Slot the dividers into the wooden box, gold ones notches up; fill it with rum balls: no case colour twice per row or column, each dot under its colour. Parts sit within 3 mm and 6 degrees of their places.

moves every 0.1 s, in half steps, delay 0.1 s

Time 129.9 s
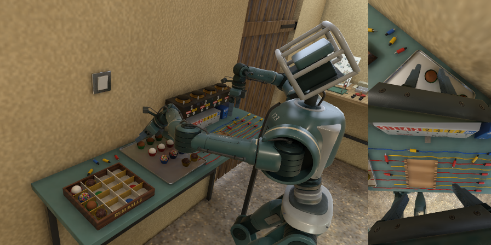C528 R579647569500600500545500589110e648610595 L466675526435574516525500597043e516621444

L504512507
L500502502
L500500500
hold
hold
L500512500500502498507
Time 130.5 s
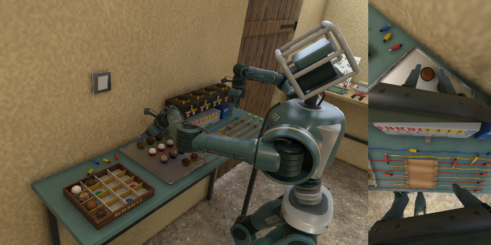C528 R579647569500600500545500589110e648610595 L467677528435574517525500597043e518623447

L500522500
L500528500
L498526500
L500516500
hold
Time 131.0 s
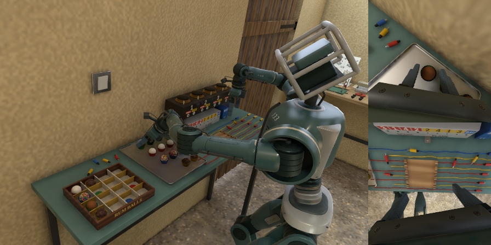C528 R579647569500600500545500589110e648610595 L466683528436575517526500597050e519625447

hold
hold
L498500500500500500497
L500500500500500500496
L500500500
L500500500500500500497
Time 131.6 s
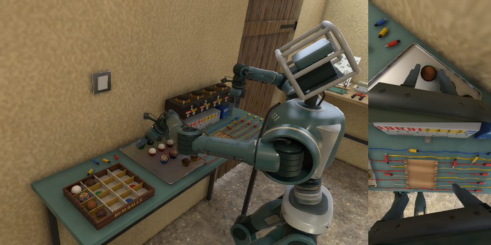C528 R579647569500600500545500589110e648610595 L466683528436575517526500597046e519626447

hold
L500500500500500500497
hold
hold
L500490500500500500497
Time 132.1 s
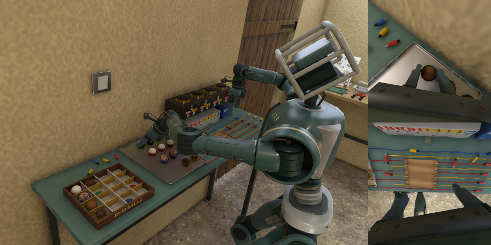C528 R579647569500600500545500589110e648610595 L466683528436575517526500597041e519626447

L500474500
L495454487500498500496
L490438465500498500509
L480444435500496500500
L468466401500492500500e472474410
